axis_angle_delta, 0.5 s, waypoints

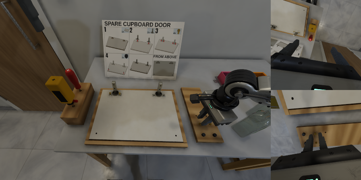R 319 -269 895, 0 0 -100, 99 13 0, 19. L 403 288 1215, 0 0 -100, 0 100 0, 110. Base. Head 0 50. Camera 117 0 1320, 64 0 -76, 0 -100 0

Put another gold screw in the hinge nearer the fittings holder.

right position: -0.1 -0.4 -2.4; rotation: 0.18 -0.11 -0.98 0.5
left position: 0.0 0.0 0.0
base: 0.0 0.0 0.0
